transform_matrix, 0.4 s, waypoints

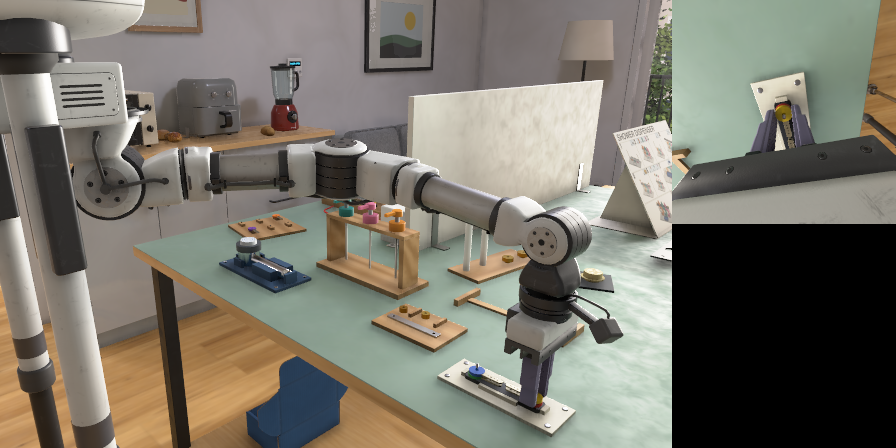R 568 -554 880, -1 1 -100, -100 -2 1, 22. Base. Camera -53 -832 1317, 65 70 -30, 73 -68 -1
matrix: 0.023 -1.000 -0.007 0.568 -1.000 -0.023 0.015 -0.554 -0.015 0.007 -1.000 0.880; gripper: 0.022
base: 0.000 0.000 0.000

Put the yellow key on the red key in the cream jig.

matrix: 0.023 -1.000 -0.007 0.568 -1.000 -0.023 0.015 -0.553 -0.015 0.006 -1.000 0.880; gripper: 0.036
